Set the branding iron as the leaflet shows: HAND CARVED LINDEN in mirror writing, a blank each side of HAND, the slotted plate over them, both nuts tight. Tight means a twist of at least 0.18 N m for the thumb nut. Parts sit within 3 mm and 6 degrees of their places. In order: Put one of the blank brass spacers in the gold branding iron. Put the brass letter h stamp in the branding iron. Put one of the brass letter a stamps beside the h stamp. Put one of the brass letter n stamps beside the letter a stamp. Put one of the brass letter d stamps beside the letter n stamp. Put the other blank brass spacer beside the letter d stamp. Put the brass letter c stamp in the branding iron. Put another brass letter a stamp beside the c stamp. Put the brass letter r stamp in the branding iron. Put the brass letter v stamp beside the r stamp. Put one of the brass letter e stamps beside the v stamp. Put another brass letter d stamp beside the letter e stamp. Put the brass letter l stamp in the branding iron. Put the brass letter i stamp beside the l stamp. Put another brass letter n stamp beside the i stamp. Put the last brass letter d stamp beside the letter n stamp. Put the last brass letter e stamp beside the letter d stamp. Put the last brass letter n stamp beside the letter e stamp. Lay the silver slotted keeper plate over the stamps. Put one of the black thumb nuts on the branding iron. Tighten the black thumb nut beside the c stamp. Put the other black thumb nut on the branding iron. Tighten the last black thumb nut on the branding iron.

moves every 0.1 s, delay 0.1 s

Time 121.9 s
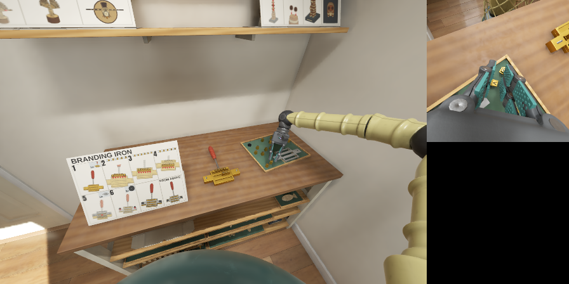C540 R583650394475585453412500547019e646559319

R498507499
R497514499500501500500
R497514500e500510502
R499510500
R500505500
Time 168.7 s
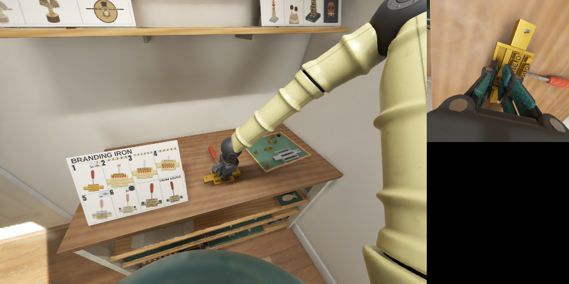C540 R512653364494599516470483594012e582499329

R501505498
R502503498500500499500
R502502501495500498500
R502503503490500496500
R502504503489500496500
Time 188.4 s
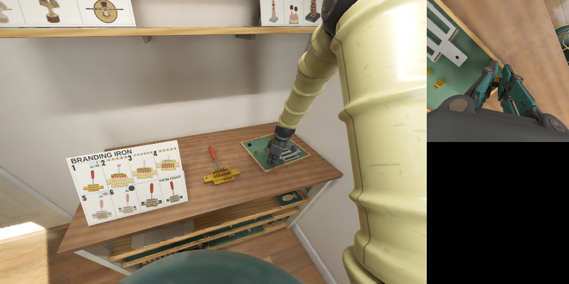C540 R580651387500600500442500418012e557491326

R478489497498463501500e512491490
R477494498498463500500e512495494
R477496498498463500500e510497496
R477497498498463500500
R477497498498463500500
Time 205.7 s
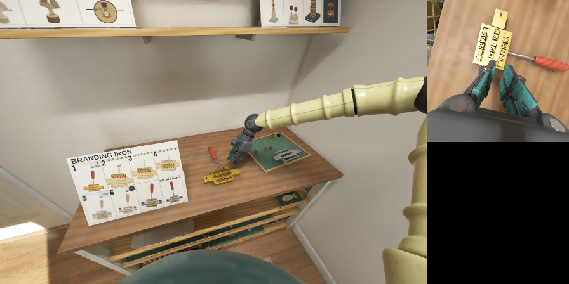C540 R527643386466593490473500596019e628530325

R548499546500504501500
R547500546500504501500
R547500545500504502500e510522501
R548501545500504502500e508524503
R548501545500504501500e503521505
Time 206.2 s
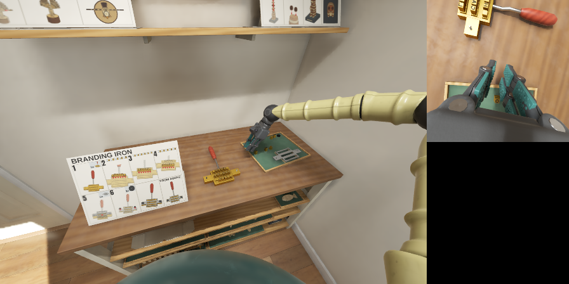C540 R553642411462592491480501598019e635540323

R548500546500504501500
R547500546501504501500
R546500545501504501500
R546501545501504500500
R547502546501503500500
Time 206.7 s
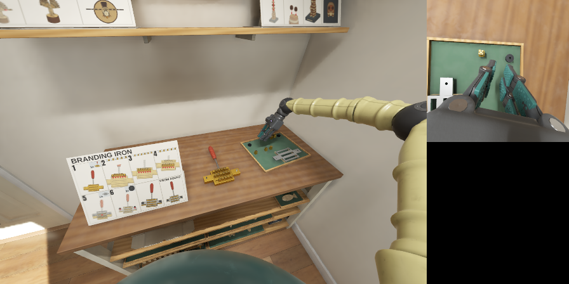C540 R580642435458591494487501599019e634552329

R543503543501503501500
R538504538
R533506533500502499500
R526509527500502499500
R516513519
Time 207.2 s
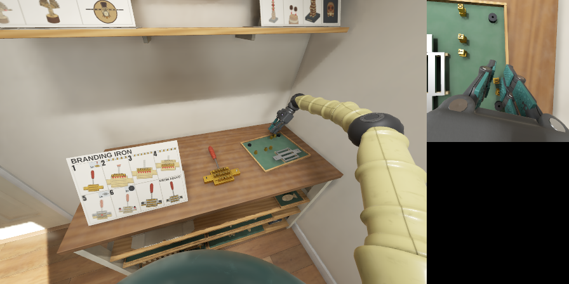C540 R603644457456590495491501600019e619568342

R506514509
R500511503
R498505500
hold
hold
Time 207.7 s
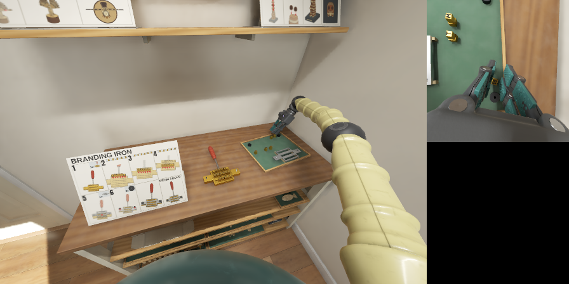C540 R608650462456590496492501600019e609578348

hold
hold
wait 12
R500499500
hold
Re492487503
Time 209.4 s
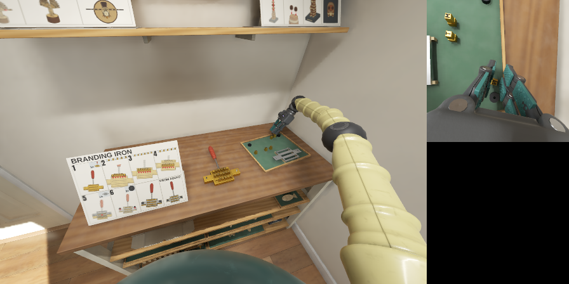C540 R608650462457590496492501600019e610578347

hold
Re492486503
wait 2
R500507500501498501500
R500513500501496501500
R500515500500496500500
R499511500500498500500
hold
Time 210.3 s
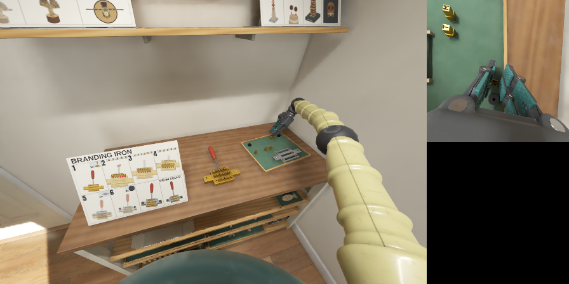C540 R608654462456590495488500599019e606583349

R500500499500501500481
R500500499
R500500500500500500500
hold
R499499500
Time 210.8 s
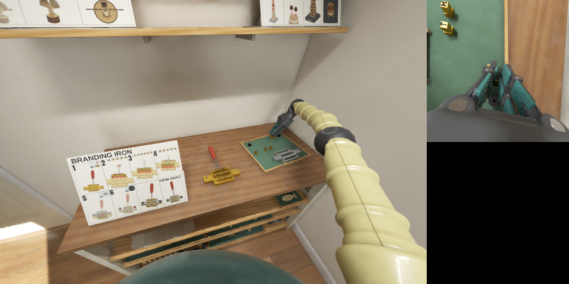C540 R608656462456590495488500599012e606584349

R499491500
R498481499
R493475493
R486475486501499500500
R481478481
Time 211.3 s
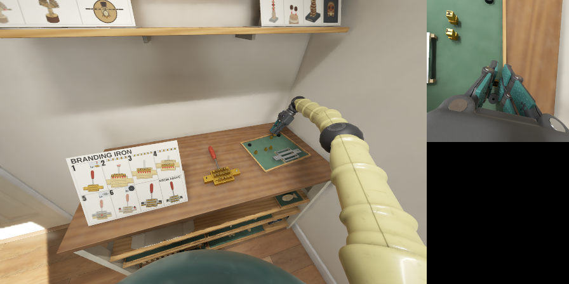C540 R607650461456590495488500599012e610577347

R472484474501499501500
R464489468501498501500
R459492462501498501500e532470472
R455493458501498500500e528473473
R453495457502497501500
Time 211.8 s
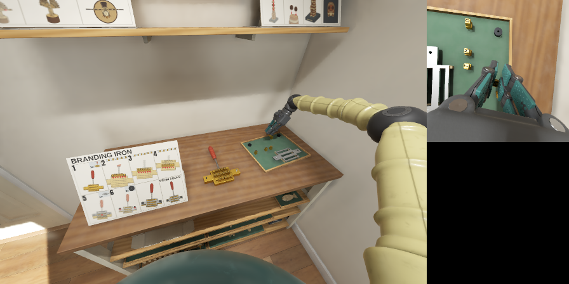C540 R591642446456590496486497599012e629557333

R452496456502497501500
R452498456501497501500
R452498456502497501500
R452499456502497501500e508485487
R452499456502497501500e505487490
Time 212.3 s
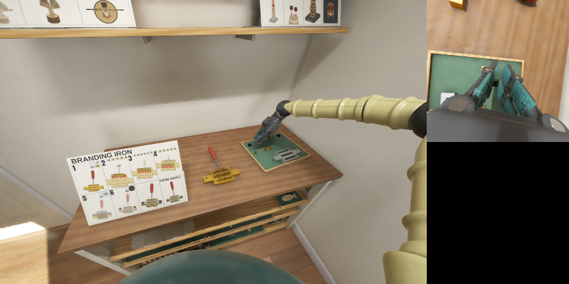C540 R566641423456590498481493598012e638544322

R452500456502497501500
R452499456502497501500
R452499456502497501500
R452500456502497501500
R452500456502497501500
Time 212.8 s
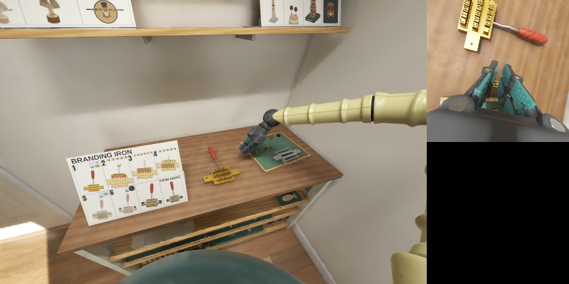C540 R540641399455589500476488596012e638535319

R452500456502497501500e483482505
R452500457501497501500
R453501457501497501500
R456502460501498501500
R459502463501498500500
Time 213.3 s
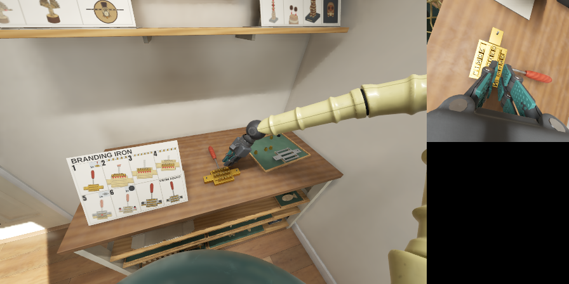C540 R514641375453589501472484595012e626523322

R465504469501499500500
R473507476501499500500
R484510485
R495511494
R500508499
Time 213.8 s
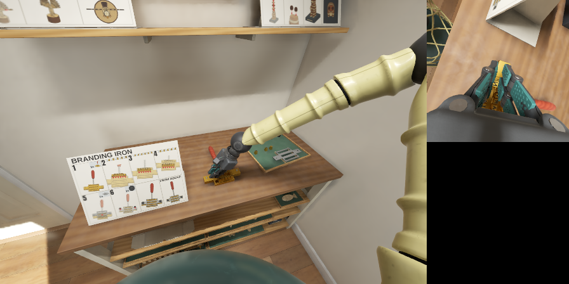C540 R498645360454589502470482594012e607511327

R500503500
R499500500
hold
hold
hold
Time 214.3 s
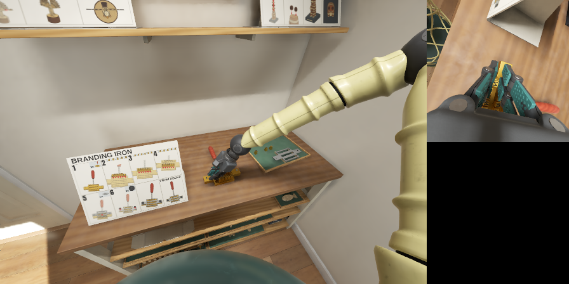C540 R498647360453588502470482594012e606512328

hold
hold
R500505500
R500510499
R500511499
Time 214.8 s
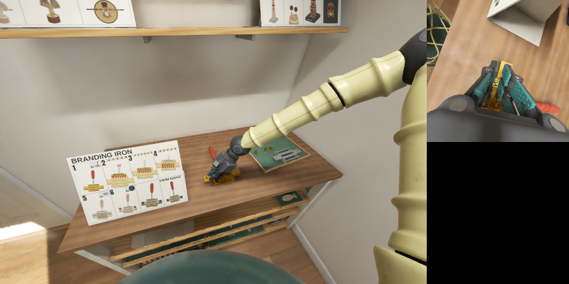C540 R498648360453588501470482594012e606512329

R500509500
R500507500
R500505500
R501503500
R502501500
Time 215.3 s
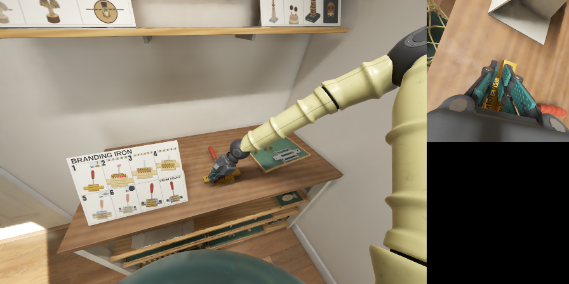C540 R498652360453588501470482594012e603514331

R503502501
R504502501
R502503501
R500503500
R500503499
